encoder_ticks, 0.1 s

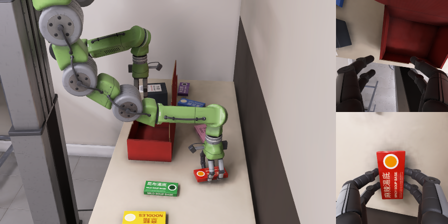R joints -6 10 29 43 150 98 56, 539 -148 24, 1 0 -100, -18 98 0, 50, tips 18 -34 146, 18 33 146, -18 33 146, -18 -33 146. L joints -5 -67 71 101 49 -133 144, 279 181 192, 0 0 -100, 0 -100 0, 80, tips 18 48 147, 18 -48 147, -18 -48 147, -18 48 147. Torso joints 823. Base. Camera 319 -1192 929, 5 85 -52, 100 -5 0
1977,2158,2377,2541,3755,3162,2689,50,18,-34,146,18,33,146,-18,33,146,-18,-33,146,1991,1285,2860,3196,2605,534,3687,80,18,48,147,18,-48,147,-18,-48,147,-18,48,147,823,0,0,2048

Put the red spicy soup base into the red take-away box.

1986,2070,2460,2610,3716,3247,2647,35,18,-26,145,18,20,144,-18,20,144,-18,-21,144,1988,1309,2834,3218,2630,499,3714,81,18,49,147,18,-48,146,-18,-48,146,-18,48,146,826,0,0,2048
